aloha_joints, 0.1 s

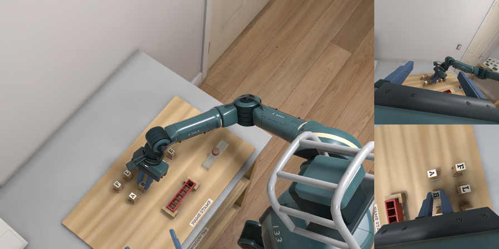R joints 58 26 -62 80 -109 75 -29, 545 -67 47, 12 39 -91, 96 -29 0, 19. L joints 8 24 16 139 -102 67 -13, 412 167 314, 64 -76 -7, -75 -65 10, 110. Torso joints 386. Base. Camera 224 457 1628, 15 -44 -89, -94 -34 1
[0.131, 0.417, 0.276, 2.432, -1.782, 1.173, -0.232, 1.00, 1.007, 0.454, -1.084, 1.399, -1.908, 1.300, -0.500, 0.17, 0.386, 0.000, 0.000, 0.000]

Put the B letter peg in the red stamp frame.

[0.131, 0.417, 0.277, 2.433, -1.782, 1.173, -0.232, 1.00, 1.016, 0.457, -1.081, 1.408, -1.902, 1.312, -0.492, 0.00, 0.386, 0.000, 0.000, 0.000]
